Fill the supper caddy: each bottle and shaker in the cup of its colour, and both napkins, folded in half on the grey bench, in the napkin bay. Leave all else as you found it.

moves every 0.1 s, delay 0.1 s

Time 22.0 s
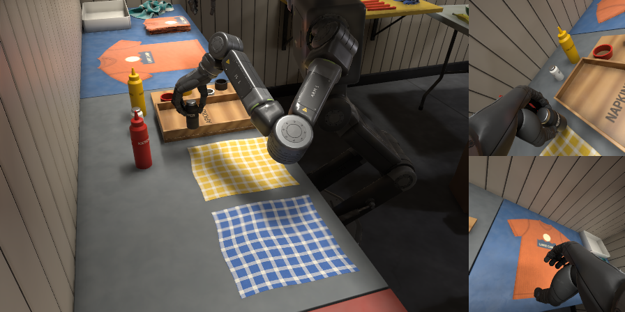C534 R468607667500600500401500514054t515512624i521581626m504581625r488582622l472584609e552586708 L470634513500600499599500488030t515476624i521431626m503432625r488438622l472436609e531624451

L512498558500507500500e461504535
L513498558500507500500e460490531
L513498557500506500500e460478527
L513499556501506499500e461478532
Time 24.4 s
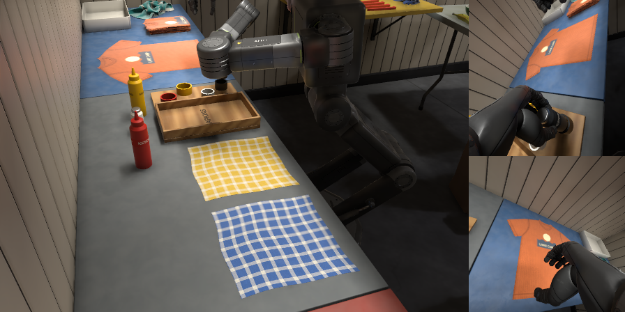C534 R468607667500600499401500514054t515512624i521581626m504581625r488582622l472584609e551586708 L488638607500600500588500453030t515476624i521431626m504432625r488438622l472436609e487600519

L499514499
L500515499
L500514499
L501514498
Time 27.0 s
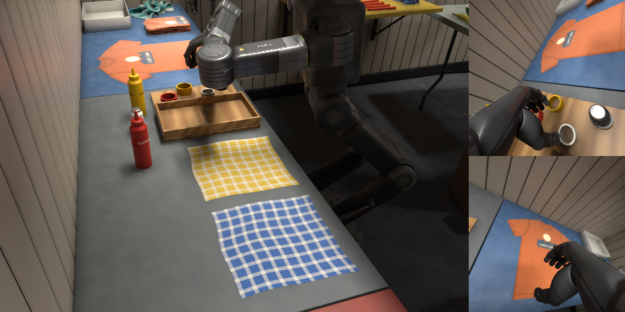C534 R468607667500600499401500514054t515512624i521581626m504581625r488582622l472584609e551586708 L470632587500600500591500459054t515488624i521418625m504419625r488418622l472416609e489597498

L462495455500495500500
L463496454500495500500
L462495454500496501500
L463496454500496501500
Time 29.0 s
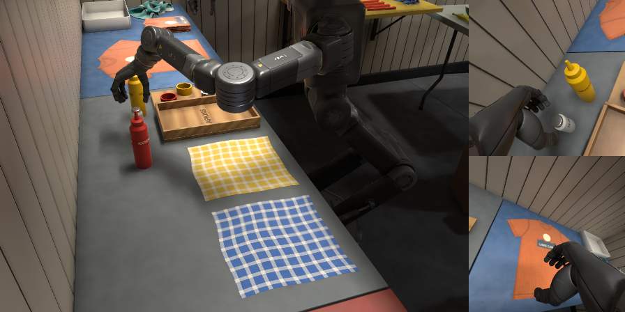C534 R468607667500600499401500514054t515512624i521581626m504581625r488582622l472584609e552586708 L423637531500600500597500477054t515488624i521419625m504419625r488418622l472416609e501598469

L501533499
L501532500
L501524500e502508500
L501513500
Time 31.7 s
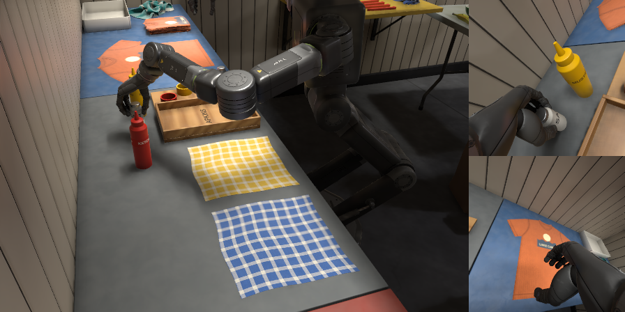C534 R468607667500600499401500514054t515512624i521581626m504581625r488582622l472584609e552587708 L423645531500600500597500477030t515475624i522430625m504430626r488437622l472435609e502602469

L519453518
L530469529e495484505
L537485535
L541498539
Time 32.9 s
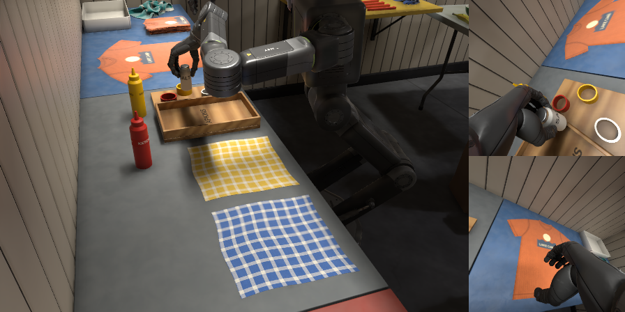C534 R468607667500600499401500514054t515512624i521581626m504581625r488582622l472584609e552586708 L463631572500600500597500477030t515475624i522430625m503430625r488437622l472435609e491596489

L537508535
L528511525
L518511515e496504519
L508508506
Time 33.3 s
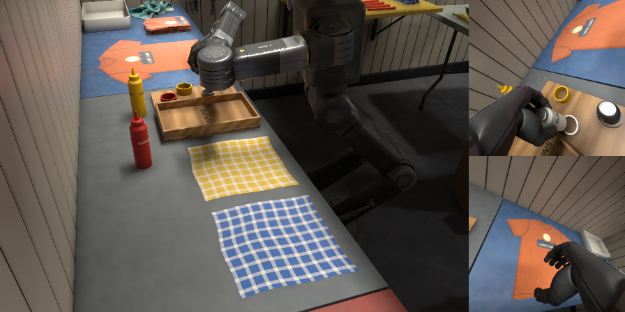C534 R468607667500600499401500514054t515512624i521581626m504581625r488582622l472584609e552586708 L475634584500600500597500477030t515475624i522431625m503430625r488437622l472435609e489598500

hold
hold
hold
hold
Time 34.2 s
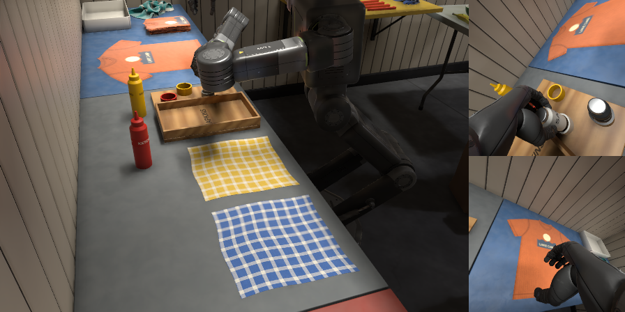C534 R468607667500600499401500514054t515512624i521581626m504581625r488582622l472584609e551587708 L476641585500600500597500477030t515475624i522431625m503430625r488437622l472435609e489602501

L501514499
L501514499
L501511499
L501507499
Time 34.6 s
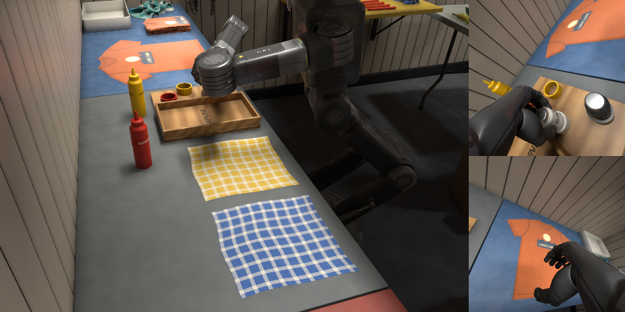C534 R468607667500600499401500514054t515512624i521581626m504581625r488582622l472584609e551587708 L476646585500600500597500477030t515475624i522431625m503430625r488437622l472435609e489605501

hold
hold
Lt501481495i499511497m501508498
L500498499t500493498i500504499m500503499
L500497499t500501500i500499500m500499500r500499500l500499500
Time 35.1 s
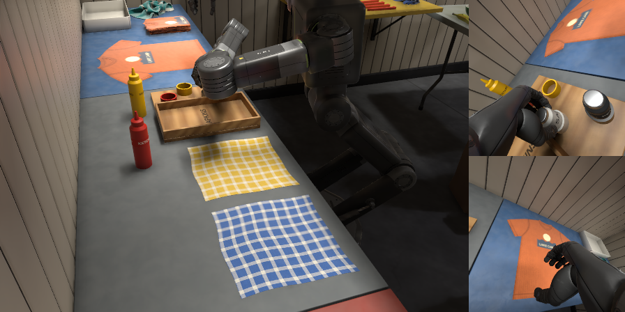C534 R468607667500600499401500514054t515512624i521581626m504581625r488582622l472584609e551587708 L476648585500600500597500477030t515476624i522431625m503430625r488437622l472435609e489605501

Lt500501500i500499500m500499500r500498500l500498500
L501497499t500501500i500498500m500498500r500497500l500497500
L501496499t500502500i500498500m500498500r500497500l500497500
L501489499t500506500i500495500m500495500r500493500l500493500
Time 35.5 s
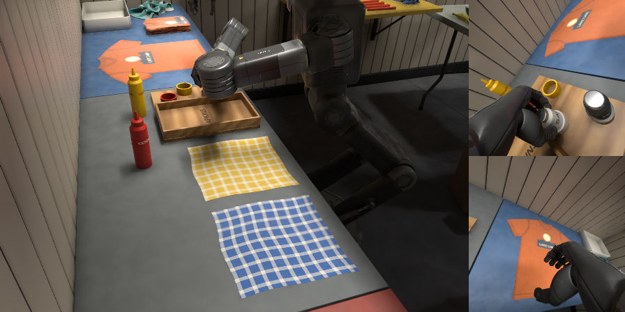C534 R468607667500600499401500514054t515512624i521581626m504581625r488582622l472584609e551587708 L476647585500600500597500477035t515478624i522428625m503428626r488435622l472433609e489605500

L499481499t500510500i500490500m500490500r500487500l500484500
L494469496t500512500i499487500m500488500r500482500l500484500e497480499
L486460493i499492500r500486500l501489500e498474495
L474460487e500475488
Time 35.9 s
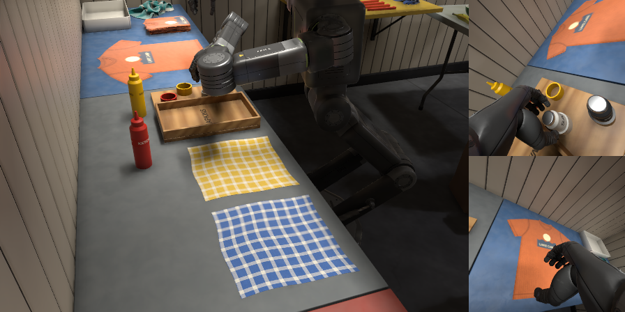C534 R468607667500600499401500514054t515512624i521581626m504581625r488582622l472584609e551587708 L475641585500600500597500477054t515487624i522418625m503419626r488422622l472418609e489601500

L464465482l501498500e502480484
L457472479m501500500l500498500e502485483
L455474478e503487485
L454476479e503488487
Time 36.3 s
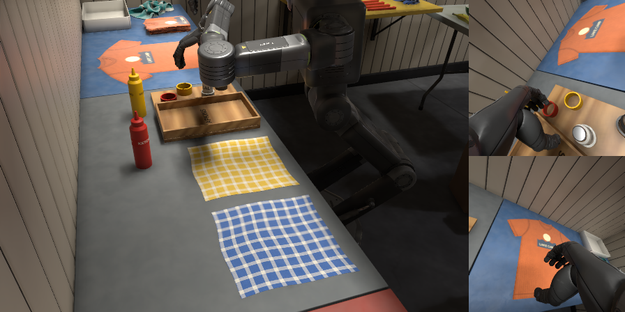C534 R468607667500600499401500514054t515512624i521581626m504581625r488582622l472584609e551586708 L462627579500600500597500477062t515492624i521415625m504415626r488414622l473413609e489593495

L454475479
L455477479
L455476478
L455476478
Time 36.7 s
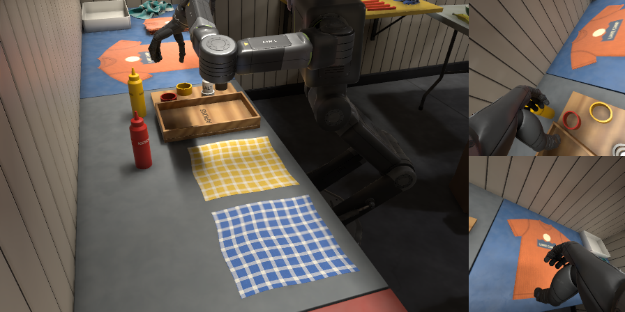C534 R468607667500600499401500514054t515512624i521581626m504581625r488582622l472584609e552586708 L444618571501600500597499477062t515492624i521415625m504415626r488414622l472412609e490588491

L455477478
L456481479
L459489480
L471502486
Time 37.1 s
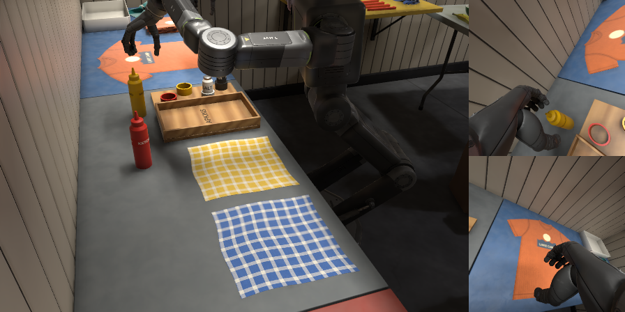C534 R468607667500600499401500514054t515512624i521581626m504581625r488582622l472584609e552586708 L425609562501600500597499477062t515492624i521415625m504415626r488414622l472412609e490584492

L485510492e499503502
L496511497e500504499
Le500501499
hold
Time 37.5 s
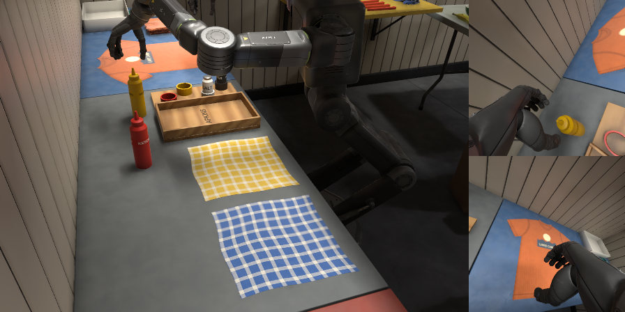C534 R468607667500600499401500514054t515512624i521581626m504581625r488582622l472584609e552586708 L417612558500600500597500477062t515492624i521415625m504415626r488414622l472412609e489585494

hold
hold
L501508499
L501518499
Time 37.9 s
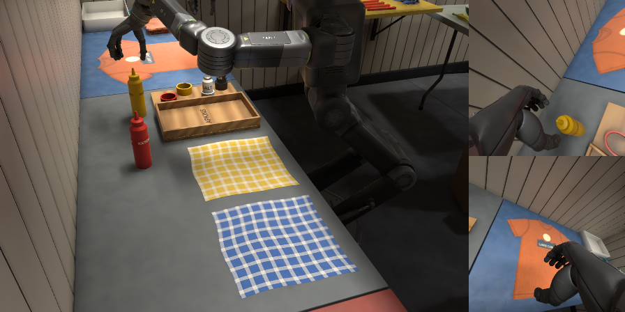C534 R468607667500600499401500514054t515512624i521581626m504581625r488582622l472584609e552586708 L417612559500600500597500477062t515492624i521415625m504415626r488414622l472412609e489585494

L502531499
L501537500
L502541500
L501539500
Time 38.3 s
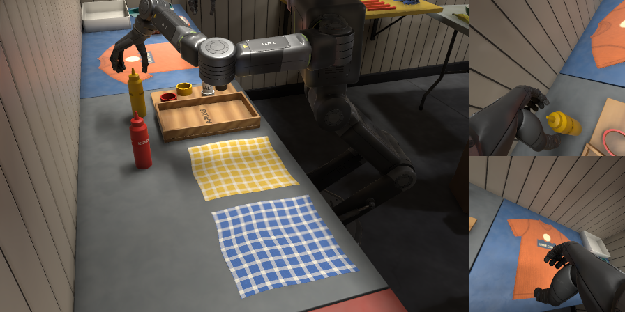C534 R468607667500600499401500514054t515512624i521581626m504581625r488582622l472584609e552586708 L417627559500600500597500477062t515492624i521415625m504415626r488414622l472412609e490593492

L501534499e502515498
L501526499
L502514499
L502504500
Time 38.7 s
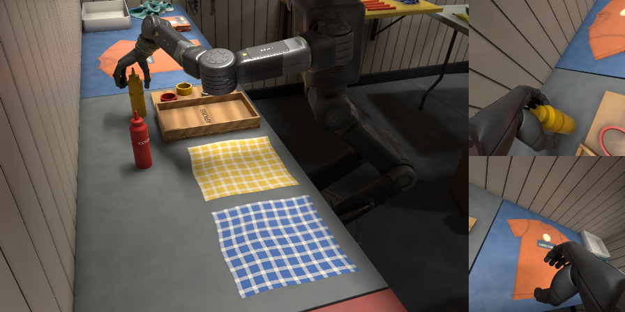C534 R468607667500600499401500514054t515512624i521581626m504581625r488582622l472584609e552586708 L417638559500600500597500477062t515492624i521415625m504415626r488414622l472412609e490598491

hold
hold
L501499499t500495500i500505500m500505500r500505500l500504500
hold
Lt500495500i500505500m500505500r500505500l500504500
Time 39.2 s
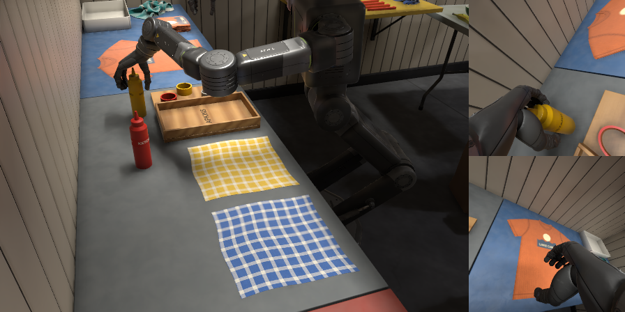C534 R468607667500600499401500514054t515512624i521581626m504581625r488582622l472584609e552586708 L417638559500600500597500477057t515490624i521418625m504417626r488417622l473415610e491599491

Lt500496500i500505500m500506499r500505500l500504500
Lt500496500i500505500m500506499r500505500l500504500
Lt500496500i500505500m500505500r500505500l500504500
Lt500496500i500505500m500505500r500505500l500504500
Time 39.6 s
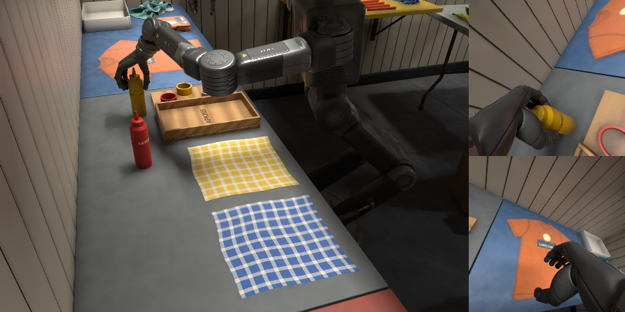C534 R468607667500600499401500514054t515512624i521581626m504581625r488582622l472584609e552586708 L417638559500600500597500477046t515485624i521424625m504424625r488423622l472420609e491599491

Lt500501500i500502500m500499500r500506500l500504500
Lt501491499i500504499m500502499l500506500
Lt501480496i500509498m500504498
Lt502472493i500513497m500507498
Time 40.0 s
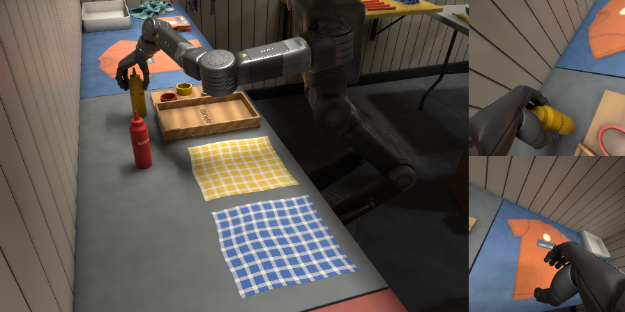C534 R468607667500600499401500514054t515512624i521581626m504581625r488582622l472584609e552586708 L417638559500600500597500477043t515483624i521426625m504425625r488429622l472426609e491599491

Li500514497
L501494499t502475494i499516497m500510498r500502500l500502500
L501485499
L501471500
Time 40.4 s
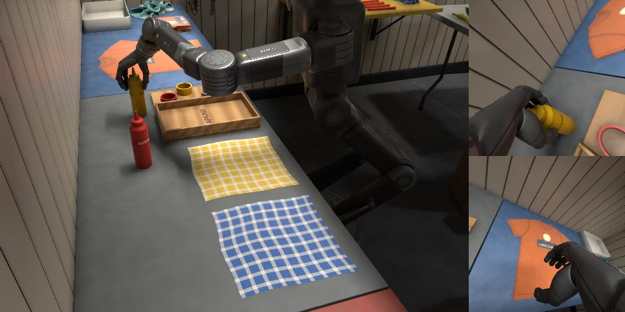C534 R468607667500600499401500514054t515512624i521581626m504581625r488582622l472584609e552586708 L417638559500600500597500477040t515480624i521426625m504425625r488431622l472429609e491599491

L501458500
L506450505
L513449512
L524460522e497477510
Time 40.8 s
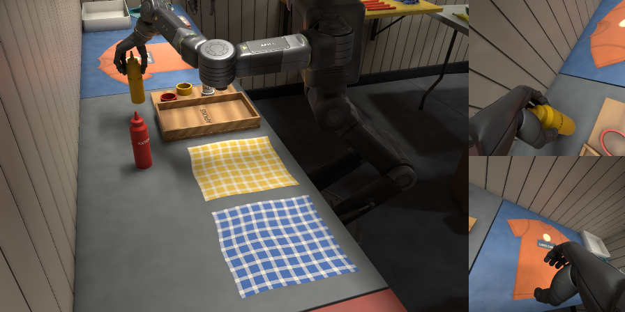C534 R468607667500600499401500514054t515512624i521581626m504581625r488582622l472584609e552586708 L419622560500600500597500477040t515480624i521426625m504425625r488432622l472429610e490592492

L533478531e497485512
L538494537e497494514
L540503540
L540506540
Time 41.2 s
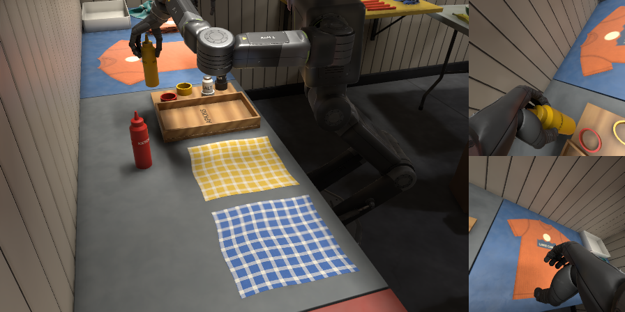C534 R468607667500600499401500514054t515512624i521581626m504581625r488582622l472584609e552586708 L431615573500600500597500477040t515480624i521426625m504425625r488432622l472429610e488586497

L540507539
L539507538
L538508536
L532511530
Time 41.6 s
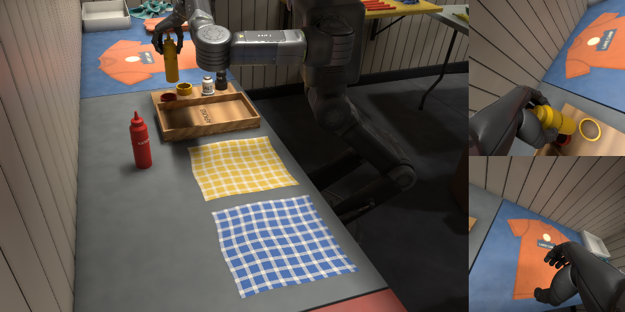C534 R468607667500600499401500514054t515512624i521581626m504581625r488582622l472584609e552586708 L446618589500600500597500477040t515480624i521426625m504425625r488432622l472429610e487587506

L522513520e499503517
L511510510
L504504503
hold
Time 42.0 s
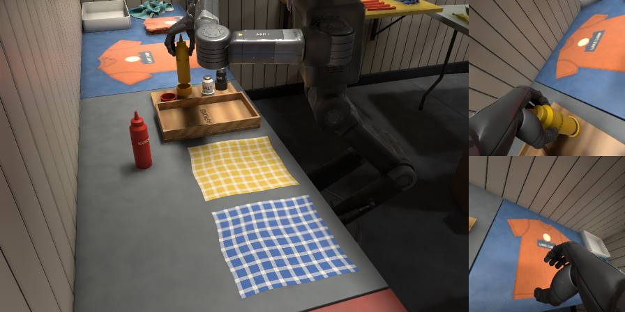C534 R468607667500600499401500514054t515512624i521581626m504581625r488582622l472584609e551586708 L453623597500600500597500477040t515480624i521426625m504425625r488432622l472429610e486589512

hold
hold
L500503498t501475493
L499508497
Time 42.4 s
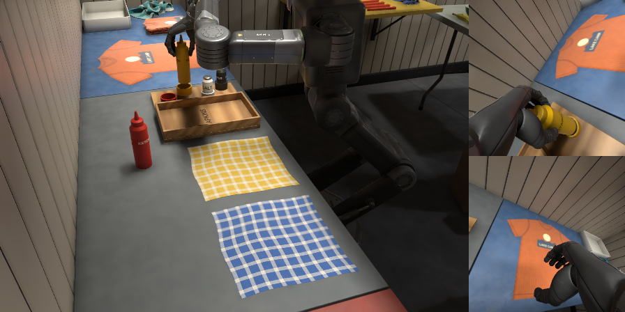C534 R468607667500600499401500514054t515512624i521581626m504581625r488582622l472584609e551586708 L453623597500600500597500477040t515480624i521426625m504425625r488432622l472429610e486589513

L499512497
L500513498
L501514499
L501514499
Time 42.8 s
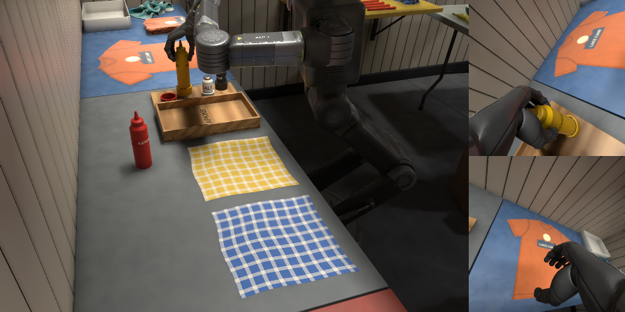C534 R468607667500600499401500514054t515512624i521581626m504581625r488582622l472584609e551586708 L453629596500600500597500477040t515480624i521426626m504425625r488432622l472429610e486592512

L501512499
L501510499
L501506499
hold
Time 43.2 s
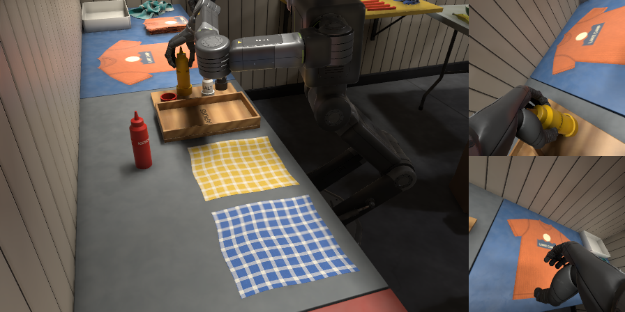C534 R468607667500600499401500514054t515512624i521581626m504581625r488582622l472584609e551586708 L453634596500600500597500477040t515480624i521426626m504425625r488432622l472429610e487595512

hold
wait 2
Lt500476494i500517496m501510497
L501499499
hold
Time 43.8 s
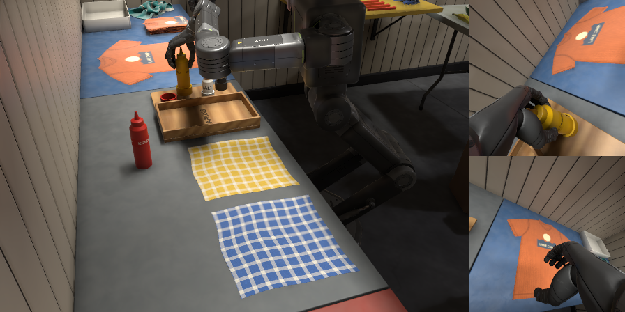C534 R468607667500600499401500514054t515512624i521581626m504581625r488582622l472584609e551586708 L453634596500600500597500477040t515480624i521426625m504425625r488432622l472429610e487596512

hold
Lt501487498i499508499m500505499
Lt501500500i500499500m499500500
L501498498t500501500m500499500r500499500l500499500
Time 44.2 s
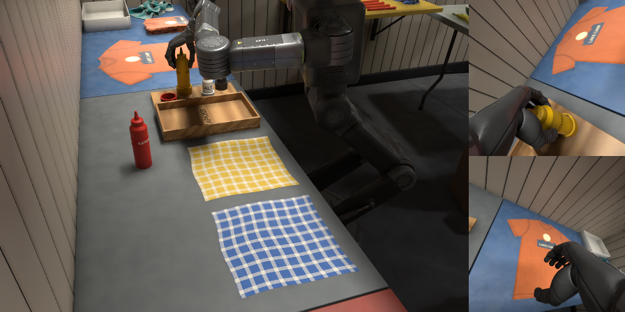C534 R468607667500600499401500514054t515512624i521581626m504581625r488582622l472584609e551586708 L453634596500600500597500477042t514482624i521426626m504425625r488432622l472429610e487596512

L501497498t500501500i500498500m500498500r500498500l500498500
Lt500501500i500498500m500498500r500497500l500497500
L501495499t500502500i500497500m500497500r500496500l500496500
L501489499t500508500i500493500m500492500r500489500l500487500
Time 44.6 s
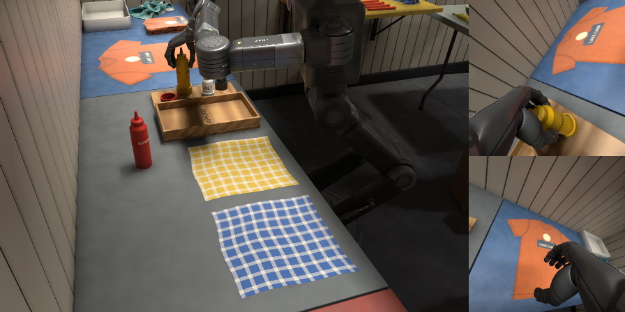C534 R468607667500600499401500514054t515512624i521581626m504581625r488582622l472584609e551586708 L453634596500600500597500477046t514484624i522423626m504423626r488429622l472427610e487596511

L501479500t500509500i500492500m500492500r500485500l500486500
L501466499t501506500i499494500m500495500e499479504
L501456496e499473502
L499453484r500499500
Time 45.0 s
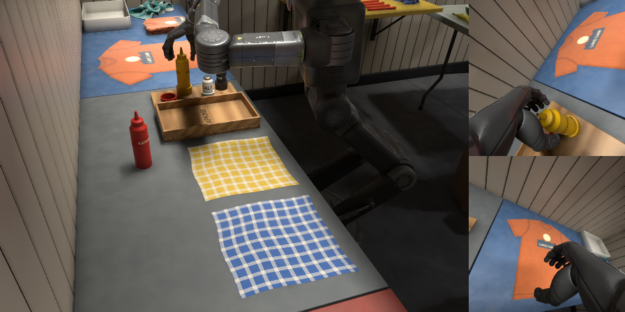C534 R468607667500600499401500514054t515512624i521581626m504581625r488582622l472584609e551586708 L453624596500600500597500477062t515492624i521415626m504415626r488414622l472412610e486592512

L496459471
L493473456
L492488447
L492499443
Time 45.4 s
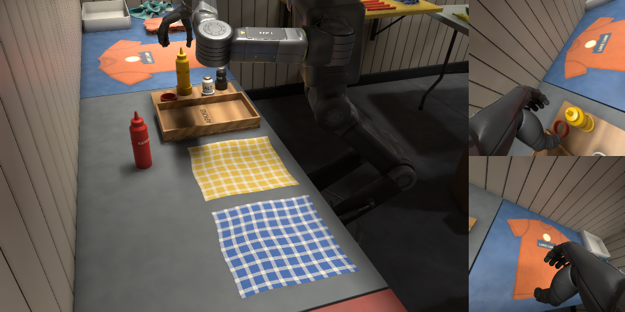C534 R468607667500600499401500514054t515512624i521581626m504581625r488582622l472584609e551586708 L451611584500600500597500477062t515492624i521415626m504415626r488414622l472412610e487584504

L492500442e513504452
L492500443
L492499443
L492500444
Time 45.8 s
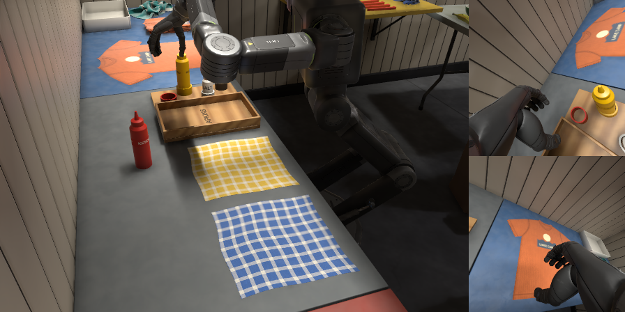C534 R468607667500600499401500514054t515512624i521581626m504581625r488582622l472584609e551586708 L447611561500600500597500477062t515492624i521415626m504415626r488414622l472412610e492586485

L491499443
L491500443
L492500443e526502464
L492500443
